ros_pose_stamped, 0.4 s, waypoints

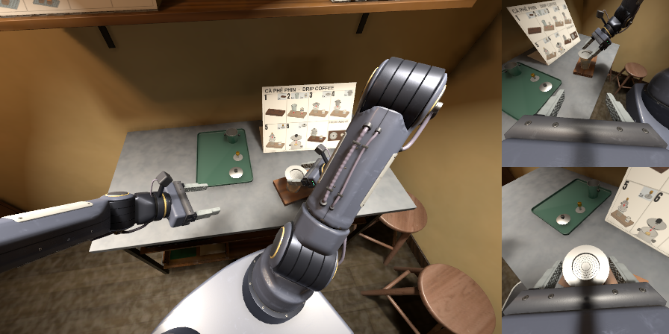R 293 -461 123, 69 18 -70, 25 -97 0, 89. L 333 -119 238, -10 -84 -53, -99 11 0, 79. Base. Camera 32 -46 764, 49 -36 -80, -59 -80 0
right_pose: {position: {x: 0.2930, y: -0.4608, z: 0.1228}, orientation: {x: -0.914, y: -0.118, z: -0.385, w: 0.049}}
right_gripper: {position: 0.0886}
left_pose: {position: {x: 0.3334, y: -0.1193, z: 0.2378}, orientation: {x: 0.582, y: -0.652, z: 0.324, w: 0.363}}
left_gripper: {position: 0.0785}
base: {forward: 0.0000, left: 0.0000, turn_left: 0.000}

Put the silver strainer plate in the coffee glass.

right_pose: {position: {x: 0.2924, y: -0.4606, z: 0.1185}, orientation: {x: -0.914, y: -0.118, z: -0.386, w: 0.048}}
right_gripper: {position: 0.0859}
left_pose: {position: {x: 0.3331, y: -0.1191, z: 0.2380}, orientation: {x: 0.582, y: -0.652, z: 0.324, w: 0.363}}
